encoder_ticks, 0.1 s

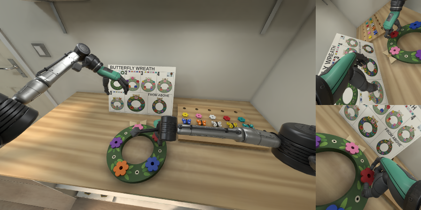R joints 76 30 -88 116 33 -81 79, 448 20 36, 0 1 -100, 98 18 0, 28, tips 16 18 107, 16 77 107, 6 45 63, -10 42 56, -22 41 51. L joints 88 37 -60 50 103 -91 -69, 620 251 178, 0 0 -100, -14 99 0, 78, tips 15 0 124, 21 -93 125, 4 -93 125, -12 -93 122, -27 -91 108. Torso joints 238. Base. Head 3 32. Camera 148 5 481, 78 4 -63, 5 -100 -1
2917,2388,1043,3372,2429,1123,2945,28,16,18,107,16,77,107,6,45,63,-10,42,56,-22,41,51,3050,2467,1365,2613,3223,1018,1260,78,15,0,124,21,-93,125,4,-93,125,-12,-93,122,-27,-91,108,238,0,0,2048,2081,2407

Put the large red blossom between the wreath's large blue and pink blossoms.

2916,2389,1044,3368,2436,1129,2937,13,16,23,105,17,71,106,6,44,64,-10,42,56,-21,40,51,3050,2467,1365,2612,3223,1018,1260,78,15,0,124,21,-93,125,4,-93,125,-12,-93,122,-27,-95,107,238,0,0,2048,2081,2406
